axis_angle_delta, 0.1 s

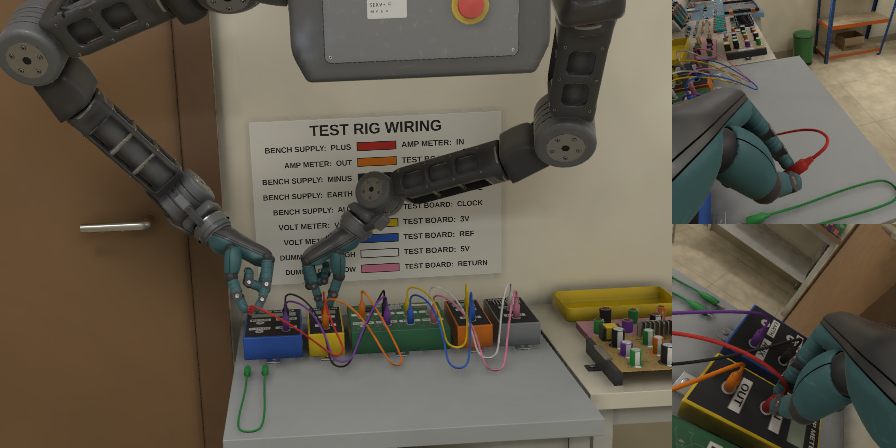R 351 135 78, -4 4 -100, 1 100 4, 0, tips 14 37 125, 16 53 126, 7 45 64, -10 42 57. L 163 254 138, -50 0 -87, -1 100 0, 0, tips 17 -36 125, 17 -57 126, 6 -45 62, -11 -43 56. Base. Camera -1296 153 610, 97 -3 -23, -4 -100 -4

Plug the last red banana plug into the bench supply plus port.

right position: -0.4 -0.6 -1.3; rotation: -0.96 0.26 0.07 0.8; thumb: 0.2 1.1 -0.3; index: 0.2 -1.2 -0.4; middle: 0.0 0.0 0.0; ring: 0.0 -0.1 0.0
left position: -0.1 0.0 0.0; rotation: -0.37 0.93 -0.06 0.1; gripper: 0.0; thumb: 0.1 -1.0 -0.3; index: 0.1 1.0 -0.4; ring: 0.0 0.0 0.0
base: 0.0 0.0 0.0
